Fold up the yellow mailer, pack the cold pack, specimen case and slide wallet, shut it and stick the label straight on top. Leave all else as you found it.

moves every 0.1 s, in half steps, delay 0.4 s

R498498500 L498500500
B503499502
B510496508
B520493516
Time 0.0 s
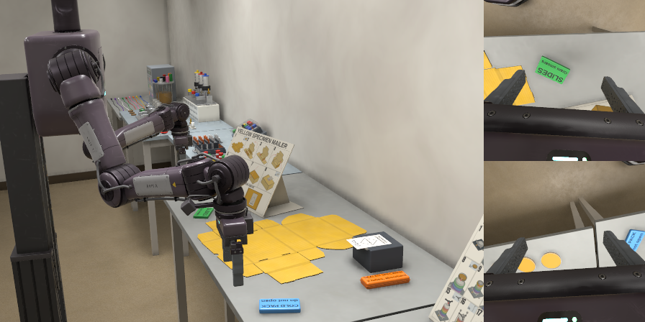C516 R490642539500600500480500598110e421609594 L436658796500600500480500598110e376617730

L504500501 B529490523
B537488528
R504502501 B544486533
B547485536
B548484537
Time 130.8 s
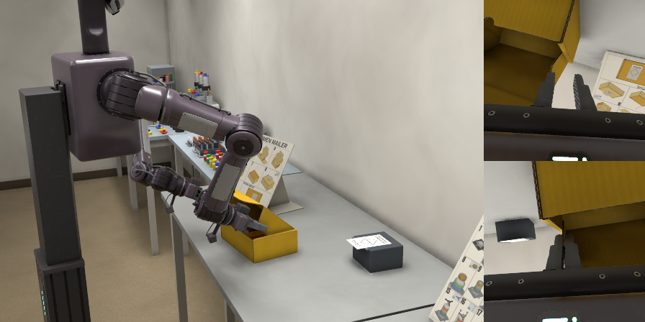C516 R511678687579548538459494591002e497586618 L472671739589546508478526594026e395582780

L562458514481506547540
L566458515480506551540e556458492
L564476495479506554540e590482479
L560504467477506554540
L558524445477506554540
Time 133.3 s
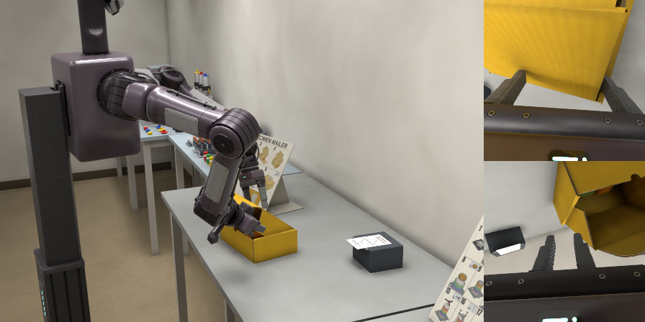C516 R505664665545562564438471573026e490569570 L506678731516594470457534583108e432570760

R484452483466500532503e520448526
R482448481461500537500e535448552
R479444486455500540500e543458569
R475458507452500543500e558468610
R471478535452500545500e565472652
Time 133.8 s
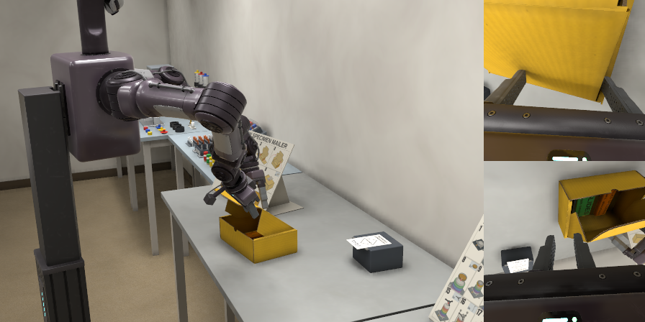C516 R500653661524586546445474579026e487555564 L506678731516594470457534583108e433570760

R467492556452500545500 L496510499498502498500
R465498567454500542500
R463500567456500542500
R461502566460500541500
R460510574475500528500e473508655
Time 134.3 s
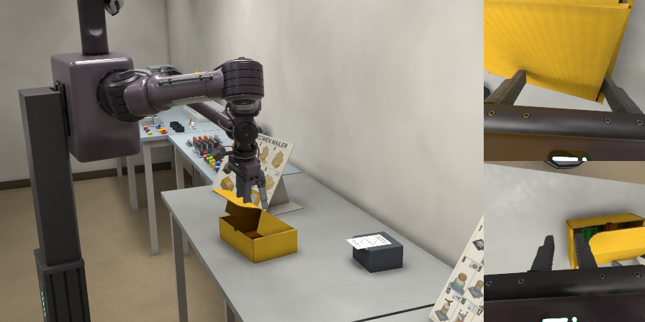C516 R494644666485599506452488587029e500546594 L506679731515594470457534584108e433570760

R465520579490500510500e468506619
R480514551
R491506516
hold
hold
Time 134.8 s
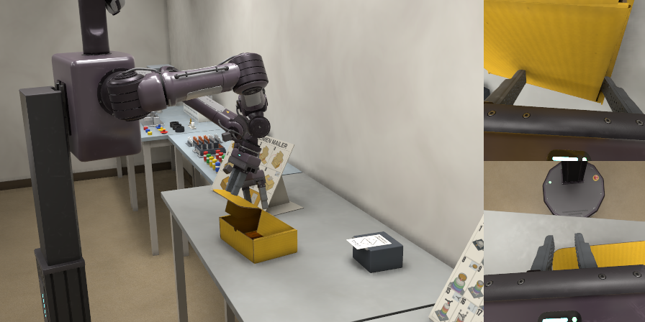C516 R483647688458588478454500589029e498549636 L506679731516594470457534583108e433570760

hold
R500500500
R502500500
R502500498
hold
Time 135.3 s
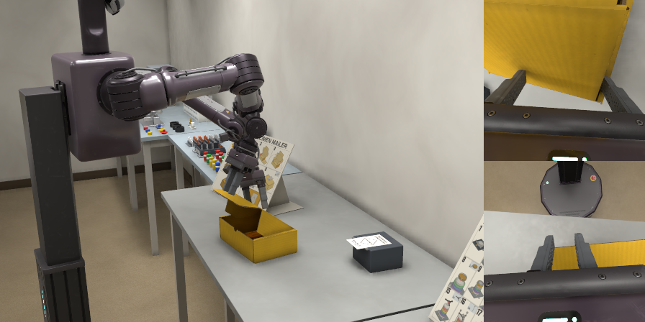C516 R483648688458588478454500589029e498550638 L506678731516594470457534584108e432570760

hold
hold
R492530493502498498500
R488556490502496498500
R492546493
R500524500
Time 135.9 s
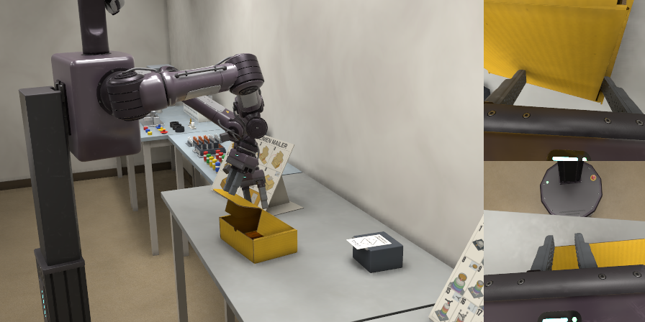C516 R484648688458588478454500589029e498550638 L506678731516594470457534584108e432570760

R500520500503500495500
R495526497504500491500
R498530498506500489500
R500534500507500486500
R504538501511500483500e506526480
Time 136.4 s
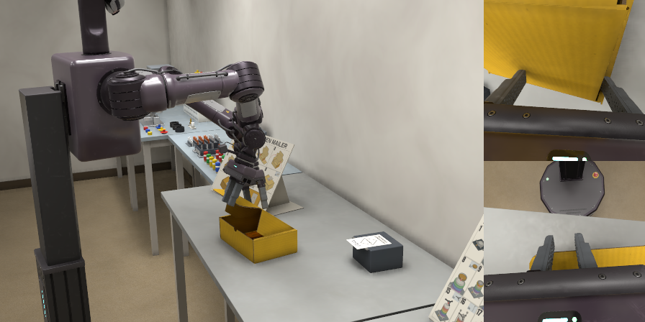C516 R482657687460589478453500588029e498556639 L506678731515594470457534584108e433570760

R507540503510500481500e504530481
R511540506510500481500e503530485 Le498516498
R514538509512500481500e503532485
R517536511512500479500
R519534512512500477500
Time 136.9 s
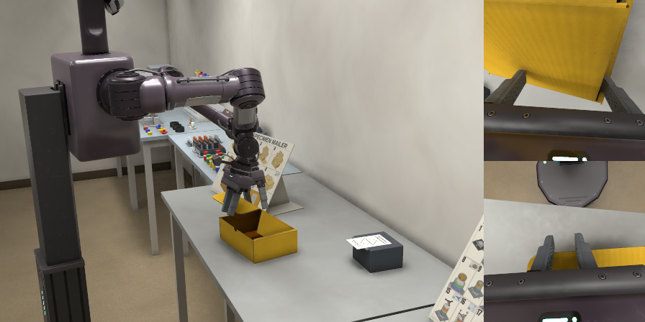C516 R482667687472595485452500588029e499561634 L506679731516594470457534584108e433570760

R521530514512500477500e498524492
R523524513512500479500e499530486
R523520512510500481500e499526486
R521516512509500484500e498520492
R521512512508500488500e497520496
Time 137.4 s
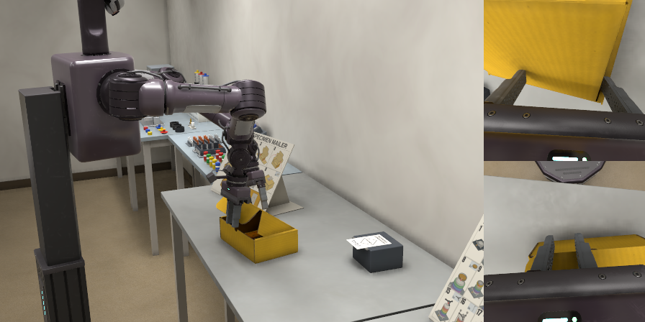C516 R486677689491599495452500588029e500568631 L506679731516594470457533584108e432570760

R517508511505500493500e497516496
R509504506503500495500
hold
R500500500
hold
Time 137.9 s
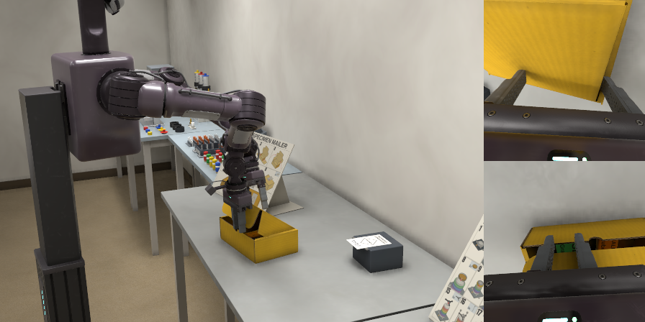C516 R492681693505600503452500588029e499573628 L506679731516594470457534584108e432570760

hold
R504500499 L495512497502502502500
R508502500500498500500 L495514497505502503500
L497518495509500504500
L495520495512500508500
R502496502500500500500 L493522495514502509500e522518467
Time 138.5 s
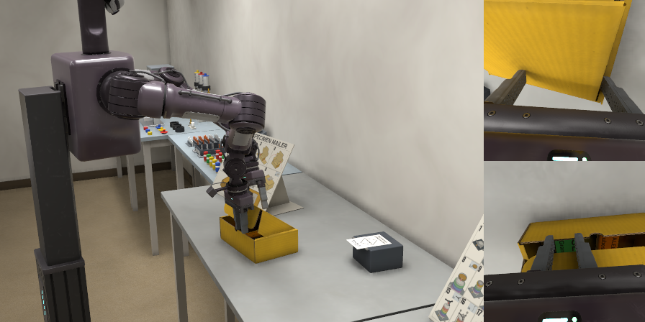C516 R493682693506600504452500588029e499574628 L506679731515594471457533584108e433570760

L493522497516502509500e520522467
L493522497516500509500
L491520498514500509500
L491518498512500508500
R498492498 L492518500511500506500
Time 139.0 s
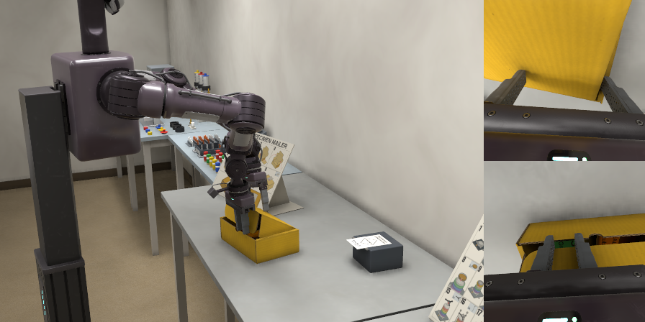C516 R494682693507600503451500587029e499574628 L507680731511597478456524586108e436572755

R489462494502500498500
R484432493503500493500 L492512500
R499434506502500498500e507460496
R524454526498500502500e500474518
R529498531495500507500e492500532
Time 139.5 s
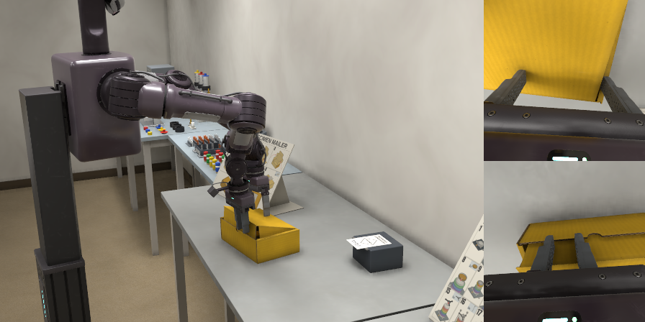C516 R493679692507600504451500587029e500572627 L507682731506599488455513588108e440572750

R519538523494500511500 L490506502
R506550511494500509500 L484478513
R496546501495500507500 L479444525
R491538498 L479420529
R493530497 L479422527e483452534
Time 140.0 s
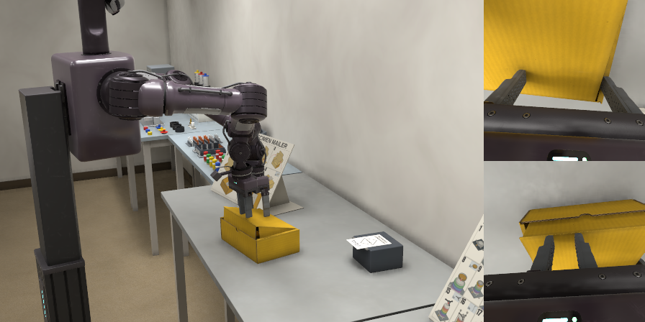C516 R498674697503600502451500587029e500569630 L506681731505599489455513589108e440572750

R495526497500500500500 L485452517e493466514
L495484505e506492499
R500468498 L500500498500500502500
R500426498e514458487
R500436500
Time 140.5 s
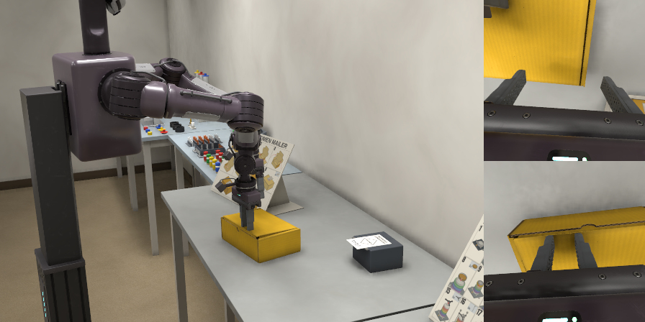C516 R497683698500600500451500587029e497575634 L502666737506599488455513588108e434560760

R497476496
L496498499
hold
R505496495500496498500
R535476482503478485500
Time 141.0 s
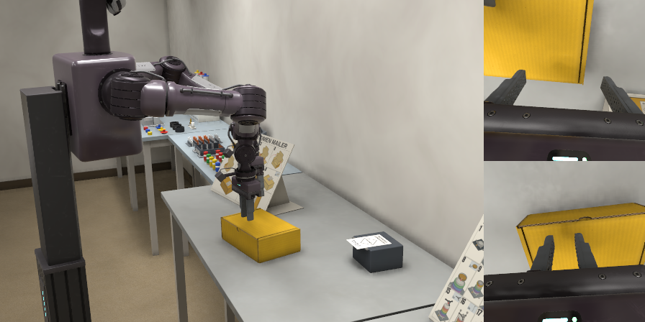C516 R497673697500600500451500587029e499569632 L503666737505599489455512588108e434561760

R571454467506460468500
R589448457504452460500
R593454456502452459503
R595468457498452460500e507458458
R599482455493454458500e504468460
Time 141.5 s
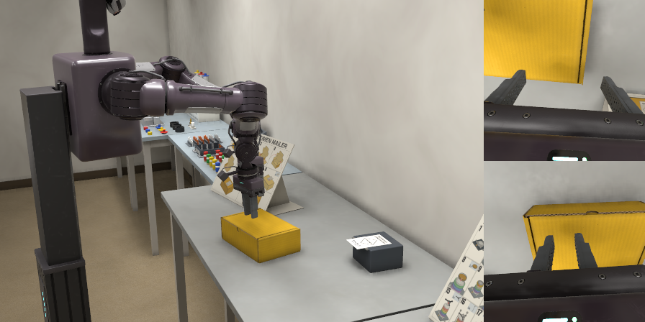C516 R505668694512599503438505579029e501564627 L503666738505599488455513588108e434561760

R601490454491456457500e503486456
R599494455489456455504e502514440
R598498453484458454500e499532435
R596504451482460453500e497534439
R593516456478462454500e497536458
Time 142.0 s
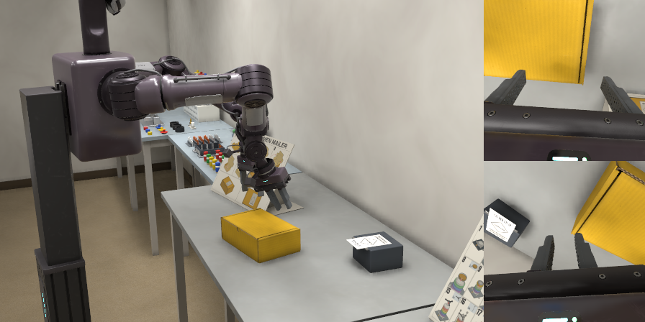C516 R535660681549586513418540540033e503554613 L503666737505599489455512588108e434561760

R589532457476466452500e495546478
R585544460473468450500e496554503
R576544464474472454500e496558521
R543526481484482471500e496542519
R511506496e499518513
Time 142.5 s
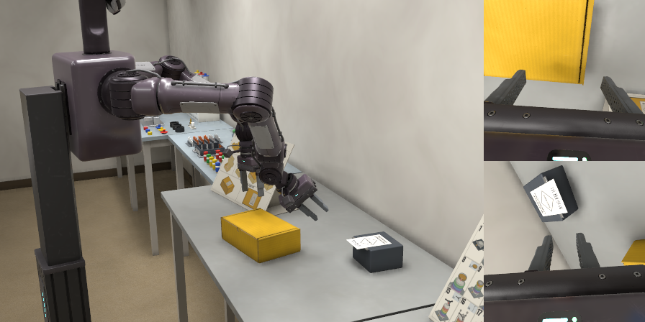C516 R559664669573565520433574505033e502563599 L503666737505599489455512588108e434561760

hold
hold
hold
hold
R496500503
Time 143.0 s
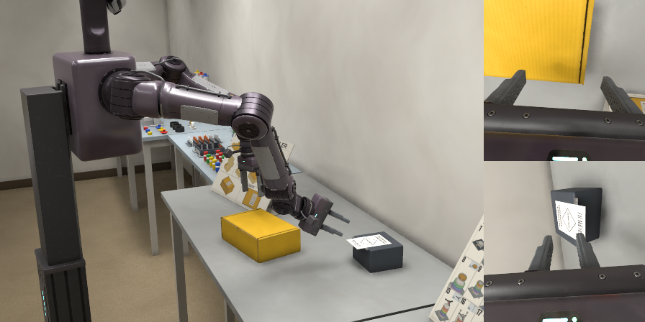C516 R570670664583551523451586486033e501570601 L503666737505599489455512588108e434561760

hold
hold
hold
R511530506502498498500e493544514
R525562511e482582522
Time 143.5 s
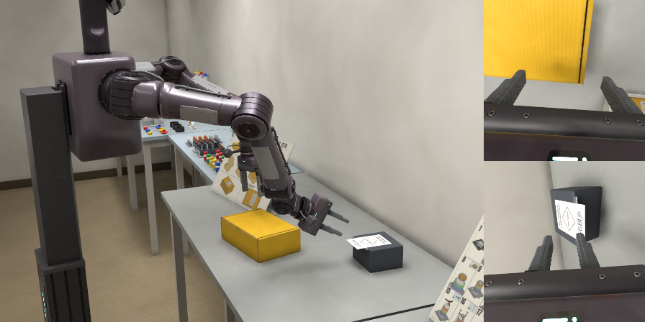C516 R570670664583551523451586487033e501570601 L503666737505599489455512588108e434561760

R522564510e478580523
R518542506e482558520
R516520507e487538517
R517504505e490524512
R515496505e494518511
R513496505500500500489e494514511
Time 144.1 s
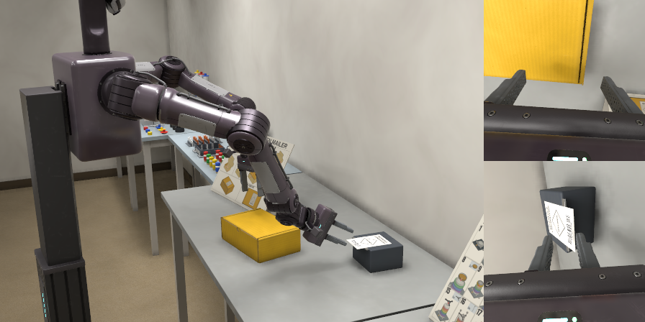C516 R575681666583550524452587487033e498584605 L503666737505599489455512588108e434561760

hold
hold
R496496499
R496496499
R496496499500500500475
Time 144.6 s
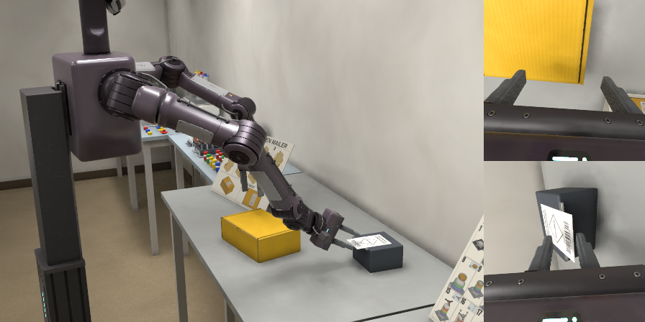C516 R580683668583550524452587487033e497588606 L503666737505599489455512588108e434561760

hold
hold
hold
hold
R496500501
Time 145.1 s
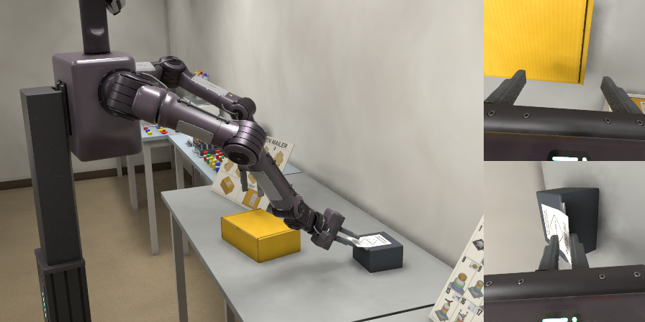C516 R579683667583550524452587487002e497587606 L503666737505599489455512588108e434561760

R498492500
R502480502
R509466504
R518448506
R518450506
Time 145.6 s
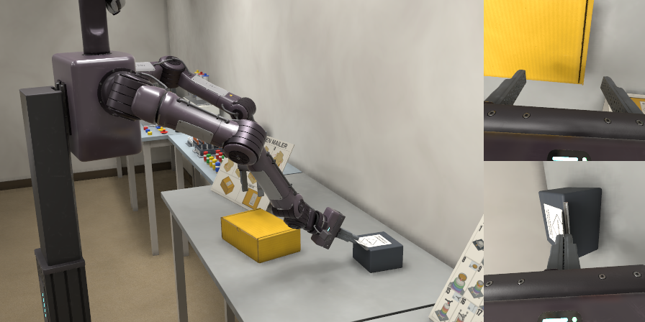C516 R580682668583550524452587487000e497587605 L503666737505599489455512588108e434561760

R524442509
R528442508
R524440509
R515438505e510470500
R509438502
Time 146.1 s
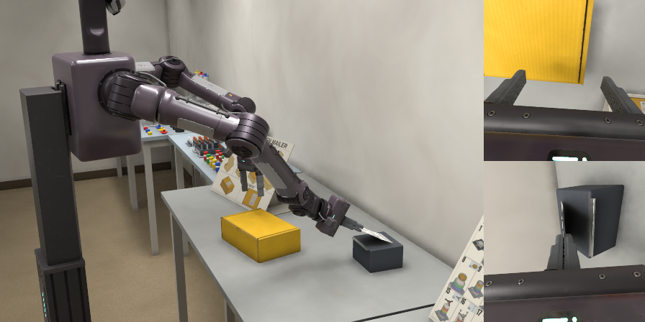C516 R585670669583550524452587487000e499581602 L503666737505599489455512588108e434561760

R502438502
R498454500
R496478501
hold
hold
